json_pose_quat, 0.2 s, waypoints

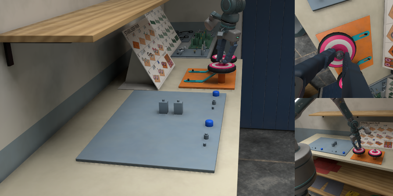R 309 -542 120, 13 -22 -97, 53 -81 25, 25. Base. Camera 818 1022 536, -10 -93 -34, -99 13 -5
{"arm": {"position": [0.309, -0.542, 0.120], "rotation": [0.124, 0.952, 0.280, 0.030], "gripper": 0.025}, "base": [0.000, 0.000, 0.000]}

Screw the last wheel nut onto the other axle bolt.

{"arm": {"position": [0.313, -0.538, 0.119], "rotation": [0.108, 0.825, 0.550, 0.066]}}
